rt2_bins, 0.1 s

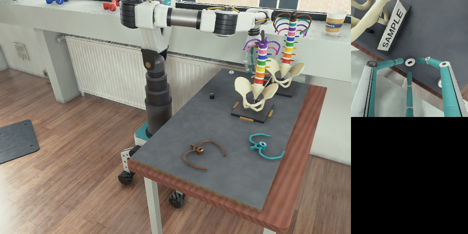R 478 271 793, 14 0 -99, -99 0 -14, 42, tips 0 -27 199, 23 14 199, -24 14 200. Base. Camera 824 -1169 1451, -43 71 -55, 87 50 -4

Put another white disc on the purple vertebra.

0 129 128 123 128 128 128 194 128 128 128 128 128 128 128 128 128 128 128 128
